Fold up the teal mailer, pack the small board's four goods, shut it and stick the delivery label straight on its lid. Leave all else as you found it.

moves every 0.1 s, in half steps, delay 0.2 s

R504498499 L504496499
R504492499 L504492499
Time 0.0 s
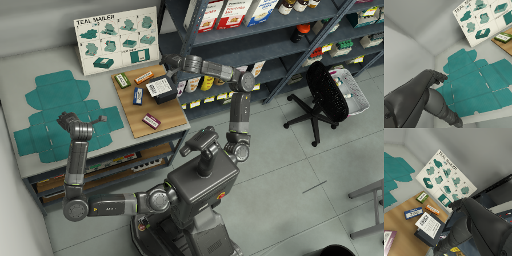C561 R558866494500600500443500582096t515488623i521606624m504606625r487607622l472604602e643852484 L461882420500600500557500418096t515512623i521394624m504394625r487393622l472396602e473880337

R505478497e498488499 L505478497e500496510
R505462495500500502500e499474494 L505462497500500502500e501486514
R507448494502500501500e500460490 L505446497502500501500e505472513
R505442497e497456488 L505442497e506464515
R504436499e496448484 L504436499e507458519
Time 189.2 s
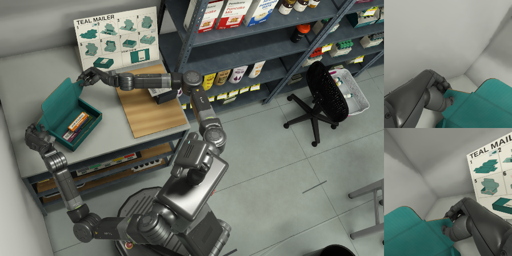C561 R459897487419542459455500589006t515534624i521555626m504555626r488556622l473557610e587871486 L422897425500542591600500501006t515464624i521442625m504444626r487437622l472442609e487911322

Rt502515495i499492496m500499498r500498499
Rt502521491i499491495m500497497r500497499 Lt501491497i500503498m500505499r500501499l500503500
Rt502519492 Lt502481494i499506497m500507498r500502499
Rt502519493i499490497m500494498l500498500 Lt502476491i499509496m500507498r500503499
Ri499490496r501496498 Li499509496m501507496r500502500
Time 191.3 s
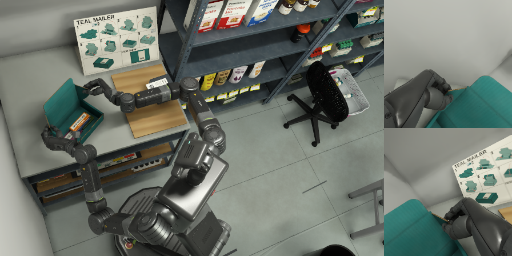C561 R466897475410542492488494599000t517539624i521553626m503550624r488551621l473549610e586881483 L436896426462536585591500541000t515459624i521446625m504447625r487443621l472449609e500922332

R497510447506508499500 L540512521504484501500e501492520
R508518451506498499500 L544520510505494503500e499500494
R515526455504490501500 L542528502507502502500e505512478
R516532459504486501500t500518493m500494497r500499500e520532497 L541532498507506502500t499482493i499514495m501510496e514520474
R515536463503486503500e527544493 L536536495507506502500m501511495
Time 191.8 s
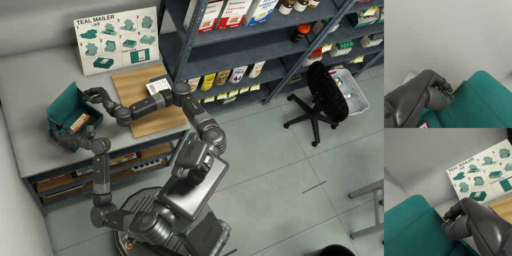C561 R467898469409542507503489599001t517539624i522557627m504553626r488550621l473549610e577885478 L442898428446532578582501557002t517460624i521443626m504444626r487444620l472449609e501921338

R516538465503486503500e529542493 L534540496507506502500
R515540467503486503500e531540490 L530542495509508502500t501483493i498515494m500513494
R512542474501488504500e530542488 L525544494509508502500
R512538483500488502500e531536490 L516540490
R512532491500490500500e532528494 L509532487504506499500
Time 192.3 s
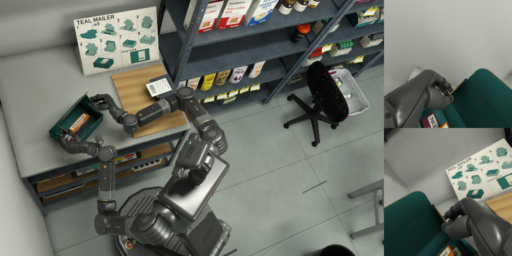C561 R474905464407537505499484599003t517539623i522559628m503554626r488549621l473549610e584894477 L450905424444523580582501557002t515459624i522442626m504443627r487444620l472449609e506926330

R505518495 L504518493502506500500i498516494m501512494
R500512492
L502506501t504483493
hold
hold
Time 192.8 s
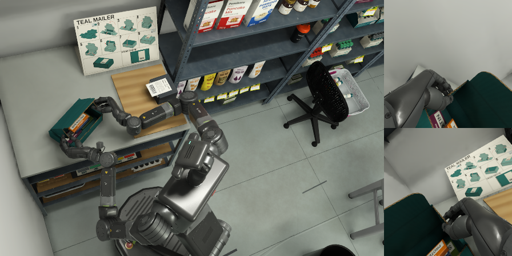C561 R477909464406535503496483598001t517540623i523558627m503553626r488549621l473549610e590899476 L451909421445520581583501556000t514460624i521444626m504444627r487444620l473449609e508928325

Ll497500500
Rt501509497i498490497m501497498
R494504491t499500500i500499500m500499500
R494502491t500499500i500501500m500501500r500501500l500501500
Rt499498500i500501500m500502500r500502500l500502500
R497498495t500498500i500501500m500503500r500503500l500503500 Lm500512493l496499501
Rt500497500i500502499m500503500r500504500l500504500
R512490499t499491501i500511499m500510500r500511500l500511500
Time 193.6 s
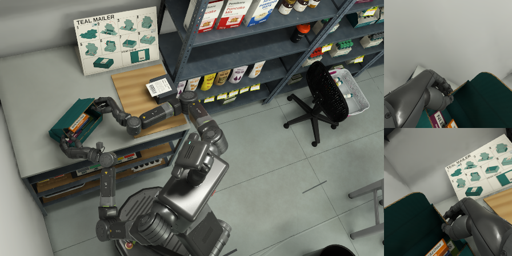C561 R477910463407536502495484599005t517538624i523561628m504555626r488550621l473550610e590899476 L451909421445520581583501556000t515460624i521444626m504445626r487444620l473450609e508928324

R538480505t499485501i500514497m500513500r500516500l500517500 L503506505
R554464511505500497500t499484500i499518496m500513499r500519501l500521500
R551452514514500488500t499490500i498506498m500510500l500514500 Lt504482493i499511495m502509495l500501500
R532444511520500481500i499500500l500509499e510456524
R512442505527502475500i499495501r500503500e485452520
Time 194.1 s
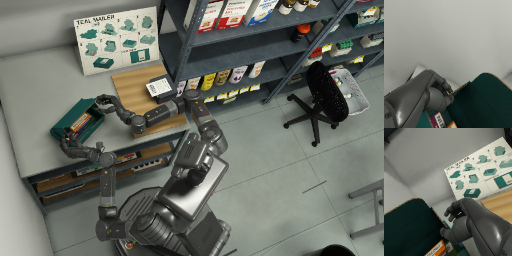C561 R483906464407537501494483598032t516524625i522575625m504568626r488567621l473567610e595897478 L451909421445520581583500556000t515460624i521446625m503447625r487444620l472449609e508928324

R499444502528502472500
R496444499530502470500
R496444501530502472500i500499500 Lt502482493l498499500
R496444501532502471500
R494444501530502472500e460452504
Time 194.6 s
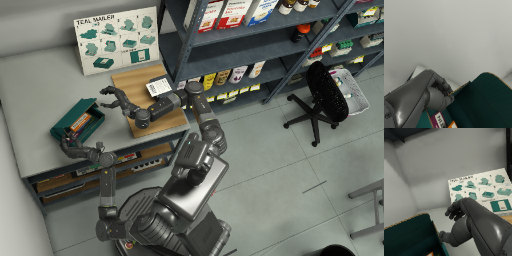C561 R487895467415552510491466594039t515520624i521574625m504573626r488574622l473576609e593887483 L451910421446521581583500556000t516460624i520447625m504447625r487444620l473450609e508928324

R494444500530502470500e460448504
R491446498527500468500e461448502
R485452491523496467500e460450498
R478458485514490466500
R469466477507484463500
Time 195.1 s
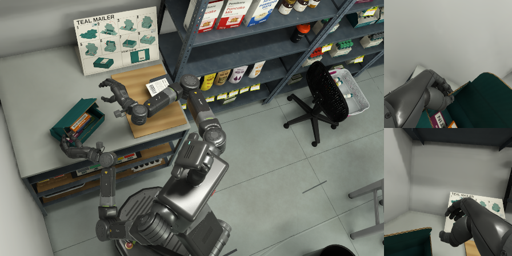C561 R486880468433569528479446581039t515520624i521574625m504573626r488574622l473576609e583875484 L451910421446521581583500556000t516460624i520446625m504447625r487444620l473450609e508928324

R464474472499482465500
R461482467494480467500
R458486465489478466500 Lt501482493i500510496l498500500
R458486465487478466500
R458488465488478468500
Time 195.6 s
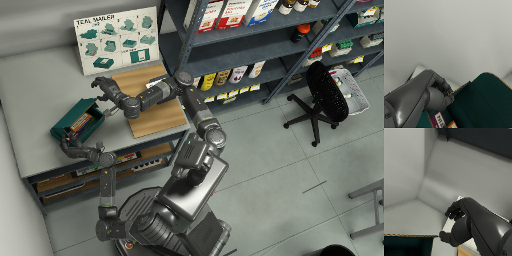C561 R480874463451583526456450575039t515520624i521574625m504574626r488574622l473576609e573865481 L451910421446521581583500556000t516460624i520446625m504447625r487444620l473449609e508929324

R458488465488480468500
R459490467488480468500e450464465
R458488465488478468500
R459490467490478468500
R458492465490478468500
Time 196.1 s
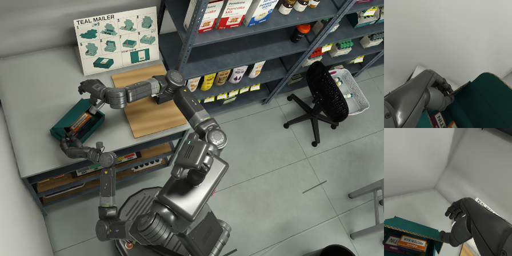C561 R469872453477597508429478567039t515520624i521574625m504574626r488574622l473576609e560857474 L451910421446521581583500556000t516460624i522446625m504447625r487444620l473450609e508928324

R461510469490482469500
R468542473492486475500
R482552484494490485500
R494534491
hold
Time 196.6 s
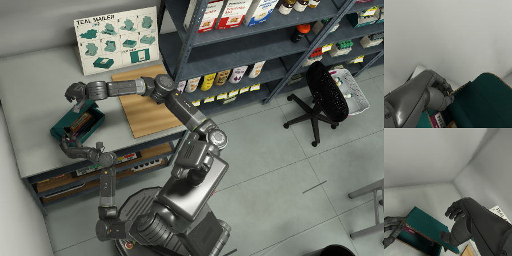C561 R460874445503600497417504555039t515520624i521574625m504574626r488574622l473576609e548852462 L451910421446521581583500556000t516461624i522447625m504447625r487444620l473450609e508928324

R502498500
hold
R502500501 Lt500482493l497500500
R511512501500504500500
R520526499500508500500
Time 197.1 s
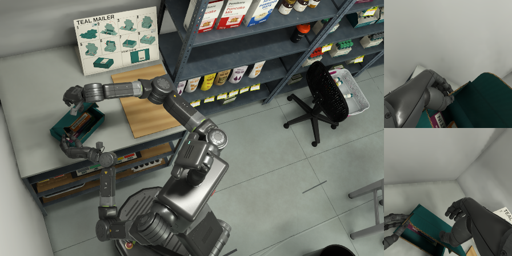C561 R459879444506600496415507553039t515520624i521574625m504574626r488574622l473576609e547854461 L451910421446521581583500556000t516461624i522447625m504447625r487444620l473450609e508928324

R529532493500506502500
R532534486503504503500
R529538482503500505500
R523546484503500503500e517524516
R514550490503500503500t499495501 Ll494500500
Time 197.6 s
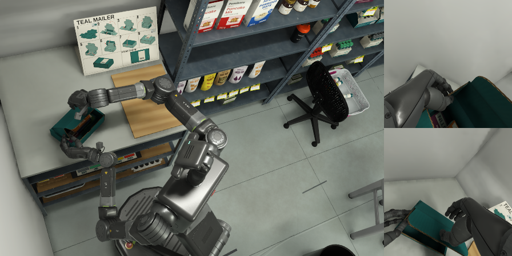C561 R464885443504600497417505556035t516523624i521574625m504574626r488574622l473576609e550858465 L451910421446521581583500555000t515461624i522447625m504447624r487444620l475449609e508928324

R507554496505500503500
R500552500506500509500t499493501 Lt502482493m501508496l492500501
R495548503507500511500
R497538503506500507500
Rm501497499 Lt503481493l490499500
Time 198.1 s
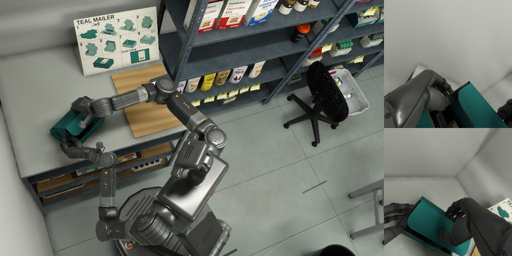C561 R466894441499600500417499556039t515521624i521574625m504575626r488574622l473576609e553864468 L451910421446521581583500555000t515461624i521447625m504447624r487444620l475449609e508929324

Rt501506500i500497500r500495500l500495500
Rt501509499i500496500 Lt504481493l488499500
Rr500499500
Rr500498499
Lt503488496i499506498m500505498l495500501
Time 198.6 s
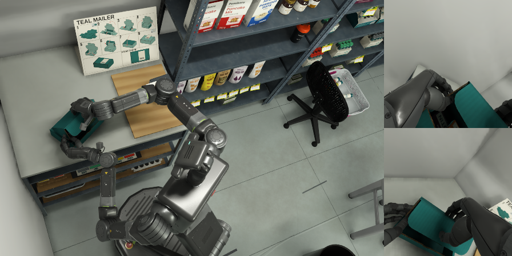C561 R465897442495600503418494556041t515519625i521575625m504576625r488573622l473572609e554866468 L451910421446521581583500556000t515461624i521447625m505447624r487444620l476449609e508929324

L500496502t501497499i500501499m500501499l498500500
Ri500495499m500496500r500499500 L500494502t500501500i500499500m500499500r500499500l500499500
L501492504t500501500i500499500m500498500r500498500l500499499
L503488497t500501500i500498500m500498500r500497500l500497500
Ri500498500m500499500 L515488476t500502500i500498500m500497500r500497500l499496500
Rt500507499i500499500r500499500 L524486457t500507500i500493500m500493500r500493501l499493500
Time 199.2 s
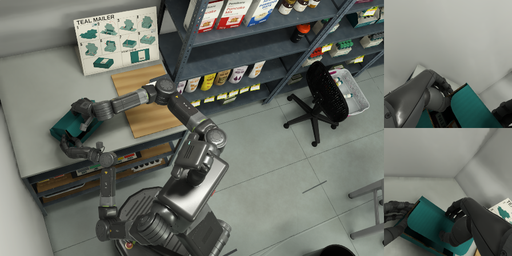C561 R465898442495600503417495556039t515520624i521573625m504574625r488573621l473572609e554867468 L451910421446521581583500555003t514463624i521445625m505445625r487443620l476448608e508928324

R502504500500500500500 L528484446t501508499i500492500m500492500r500492501l498489500
L527482444t501505499m499493501r500495501e505504453
L528482446t501502500i500496501l497492501e505502453
Rt500506499 L526484454e505502462
Ri500499500 L516490473t500498500
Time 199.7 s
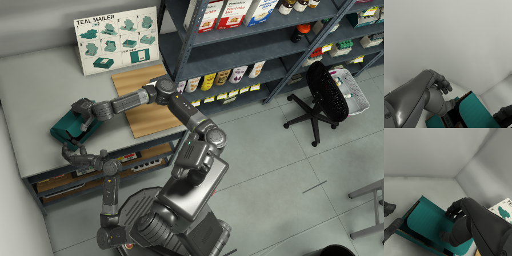C561 R465899442495600503417494556039t515520624i521573625m504575625r488572621l473572609e554867468 L457906410446521582583500555021t515473624i521437625m505437625r487434621l474436608e510930316

Rt500505499
hold
hold
Rt500507499
hold
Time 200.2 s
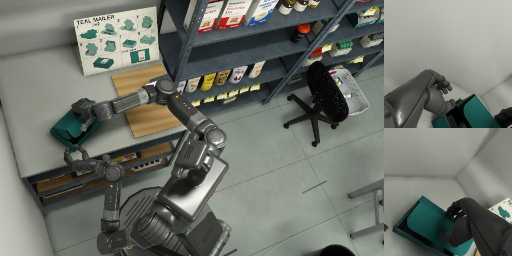C561 R465899442495600503417495556039t515519624i521573625m504574625r488572621l473572609e554867468 L459905405446521582583500555021t515471624i521435626m504436625r487435621l472433609e510930311

hold
L500500502
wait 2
L500498500
hold
Lt500501500i500499500m500499500r500499500l500499500
L497498497493506506500t500506500i500494500m500493500r500494500l500494500
L490496494483514513500t500512500i500488500m500488500r500489500l500488500
L485494491474522519500t500516500i500484500m500484500r500488500l500484500
L485494489472524521500t500518500i500482499m500483500r500486501l500482499
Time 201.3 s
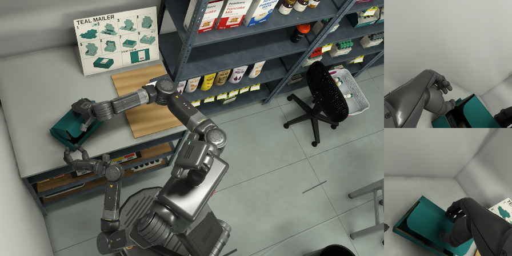C561 R465899442495600503417495556039t515519624i521573625m504574625r488572621l473572609e554867468 L459905406447522582584502554024t515473624i521434626m504434625r487433621l472432609e510930310

L485496489472524521500t500516500i500485499m500485500r500485500e456460441
R500504502 L485494491472524521500m500490500r500487500e455454445
L485494491472524521500t500505500e456452447
L485494491472522519500e461452450
L485494491472522519500l500499500
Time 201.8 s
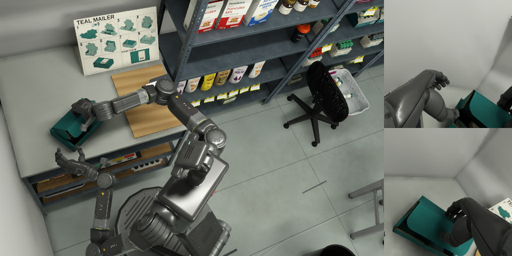C561 R465899442495600503417495556039t515520624i521573625m504574625r488572621l473572609e554867468 L456904404457531585590525536067t515494625i521412625m504412626r487414622l472410609e500922297

L485492491472524521500
L486494493472524519500l500499500
L486494493472524519500l500499500
L486494495471526518500
L487496497471526516500
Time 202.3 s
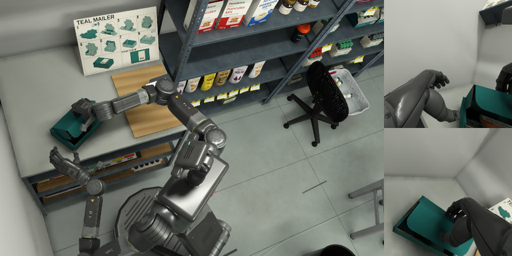C561 R465899442495600503417495556039t515520624i521573625m504574625r488572621l473572609e554867468 L452904401468547583588548507073t515497624i521410625m504410626r487409622l472408608e491909286

L487496499470526514500
Rt502507499i500498500r500499500 L488496501470526512500
L490496502471528509500
L491496504471530507500
L489498505470530505500
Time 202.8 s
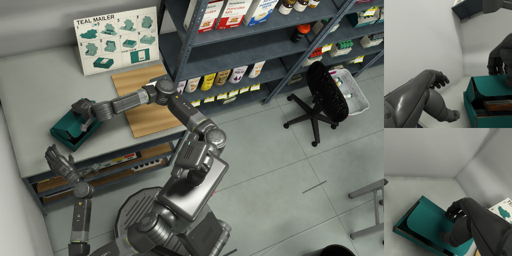C561 R465899442496600503417495556039t515520624i521573625m504574625r488572621l473572609e554867468 L449904400479563575578557475073t515497624i521410625m504410626r487409622l473409608e484895280

L489498507469528501500
Ri500499500 L492500510468528498500
Rm499500500 L493500514468528496500e467416525
L494502516469526493500
Rt501507499 L496502517470526489500
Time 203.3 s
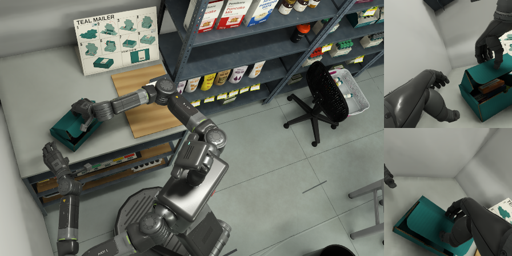C561 R465899442496600503417495556039t515520624i521573625m504574625r488571622l473572609e554867468 L447904401492578562567550446073t515497624i521410625m504410626r487409622l473409608e476877280

Rt501508499i500498500m500499500l500499500 L497502519470526487500
R500502502 L497502521469526485500
Rt501507499 L498504523469524485500
L500506523469524483500
Rt500505500i500499500 L500506525471524483500
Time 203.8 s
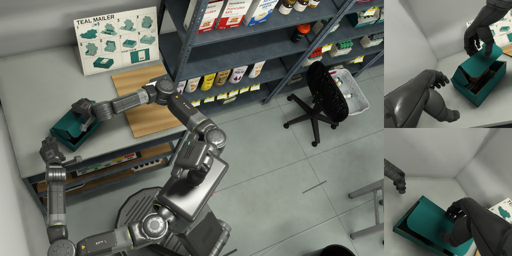C561 R465899442496600503417495556038t515520624i521573625m503574625r488571622l473571609e554867468 L445906404512592537554525419073t515497624i521410625m504409626r487409622l473409608e469860291

Rt500504500 L500506525471524483500
Ri501500500 L500508525471524483500
Rt500503500i500501500 L500508525469524483500
L503516522474520486500
Rt500502500m501501500 L507524521481514490500
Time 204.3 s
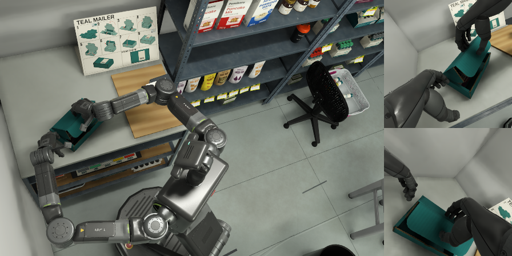C561 R465899442496600503417495556038t515520624i521572625m503574625r488571621l473571609e554867468 L445909409531595507537495407073t515497624i521410625m504409626r487409622l473409608e466859310

L508534515490508494500
L507536513
Rt500503500m500499500 L506526507
Rt501505499i500499500
Li500496501
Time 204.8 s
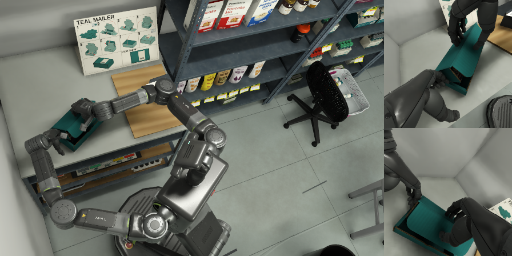C561 R465899442496600503417495556040t514519625i521574625m504574625r488571621l473571609e554867468 L446915413539592490525479406073t515497624i521411625m504410626r487409622l473409608e467862325

Rt501504500 L506510500496500501500
Li500495501
Rt501504500i500498500 Li500494500
R500504502501500504500i500499500 Li500493499
R505518503507500513500t501503500 Li500492499
